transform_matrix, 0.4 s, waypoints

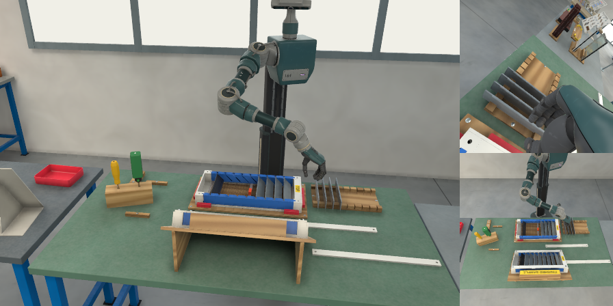R 541 -68 117, -3 -7 -100, 35 93 -8, 22, tips 12 22 124, 21 59 126, 4 60 126, -13 68 121, -28 70 109. Base. Camera 1876 -787 926, -87 23 -43, 26 97 0
matrix: -0.935 0.353 -0.035 0.541 0.355 0.932 -0.071 -0.068 0.007 -0.079 -0.997 0.117; gripper: 0.022; thumb: 0.012 0.022 0.124; index: 0.021 0.059 0.126; middle: 0.004 0.060 0.126; ring: -0.013 0.068 0.121; little: -0.028 0.070 0.109
base: 0.000 0.000 0.000

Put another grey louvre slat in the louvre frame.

matrix: -0.927 0.354 -0.126 0.578 0.376 0.869 -0.321 0.050 -0.005 -0.345 -0.939 0.120; ring: -0.013 0.068 0.122
